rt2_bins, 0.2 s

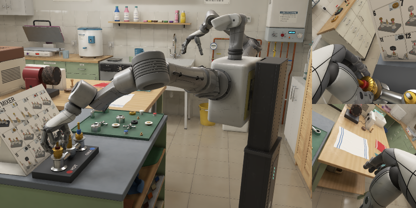R 445 -400 1238, 0 0 -100, 100 0 0, 104, tips 9 -10 133, 25 112 135, 7 113 135, -11 113 131. L 503 655 978, 0 0 -100, -45 -90 0, 31, tips 14 -25 134, 25 -71 135, 7 -73 135, -11 -45 61. Base. Camera -352 1360 1464, 49 -82 -28, -85 -52 2

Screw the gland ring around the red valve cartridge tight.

0 128 128 128 128 128 128 0 128 128 128 128 128 128 128 128 128 128 128 128 128 127 128 128 128 52 216 128 129 129 128 128 128 128 128 128 127 126 127 128 128 128
